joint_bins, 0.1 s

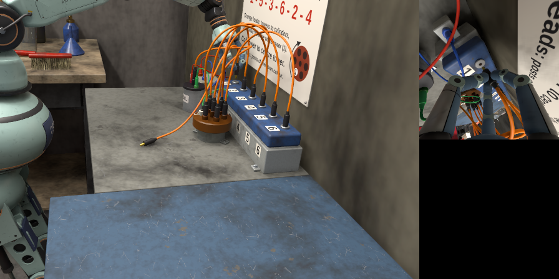R joints -20 62 40 -37 70 89, 729 124 174, 31 -47 -83, 45 -69 56, 9, tips 0 -9 144, 13 5 145, -14 5 145. Torso joints 322. Base. Camera 192 -1217 552, 30 86 -42, 95 -29 8

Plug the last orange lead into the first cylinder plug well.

127 129 128 126 129 130 0 128 128 128 128 128 128 128 128 128 128 128 128 128
